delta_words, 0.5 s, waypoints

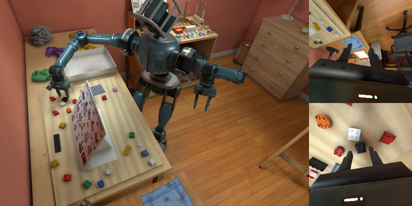R -558 978 1004, 0 100 0, -99 0 17, 49. L 305 754 738, -12 88 -45, 97 0 -24, 50. Base. Camera 1037, 5 71 71, 100 -7 0

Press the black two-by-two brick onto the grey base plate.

R left 1 down 29 away 1 tipaway 0 close 8 L right 0 B500500500
